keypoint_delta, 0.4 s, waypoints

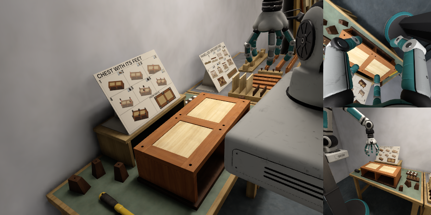R 346 252 806, 1 100 0, -78 0 -63, 109, tips 0 -67 147, 58 -19 147, 35 49 147, -35 49 147, -58 -19 147. Base. Camera 1457, -5 46 89, 99 11 0

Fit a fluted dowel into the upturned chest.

R392509520479501471514499529t500514500i483506500m489485500r511485500l517506500 B500500500
